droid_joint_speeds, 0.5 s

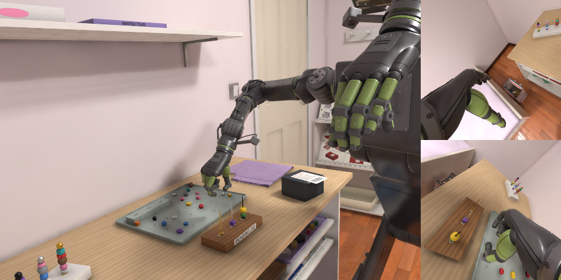R joints 41 85 -64 122 54 -38 33, 406 -333 104, 1 1 -100, 96 29 1, 23, tips 16 20 107, 16 73 108, 6 43 74, -10 41 66, -21 39 59. L joints 81 42 -41 105 60 -110 43, 509 227 403, 0 0 -100, -100 0 0, 96, tips 15 12 123, 21 -106 124, 4 -106 125, -13 -107 122, -28 -104 102. Torso joints 442. Base. Camera 934 502 511, -51 -83 -22, -84 53 -7

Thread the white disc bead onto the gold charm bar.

[0.18, -0.16, -0.17, -0.49, 0.07, 0.08, -0.03, 0.84, 0.001, 0.000, 0.001, 0.000, -0.005, 0.000, 0.000, 0.000, 0.000, 0.000, 0.000, 0.000, 0.000, 0.000, 0.000, 0.00, 0.00, 0.00, 0.00, 0.00, 0.00, 0.00, 0.00, 0.000, 0.000, 0.000, 0.000, 0.000, 0.000, 0.000, 0.000, 0.000, 0.000, 0.000, 0.000, 0.000, 0.000, 0.000, 0.000, 0.000, 0.000, 0.000]
